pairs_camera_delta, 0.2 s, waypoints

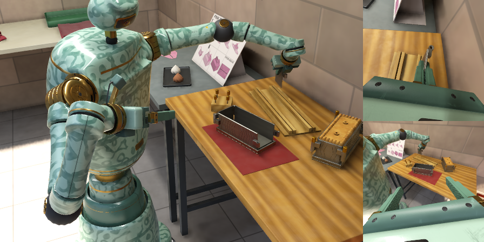R -75 -18 969, 59 -9 80, 81 5 -59, 110. L 433 -218 1711, -5 33 94, 99 -11 9, 2. Base. Camera 799, -4 -87 -50

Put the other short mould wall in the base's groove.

R: position x=+0 y=+0 z=+0 | L: position x=-7 y=-22 z=-38 rotation rx=+0.1 ry=+5.4 rz=+3.7 grip=-2 | base forward=+0 left=+0 turn_left=+0.0
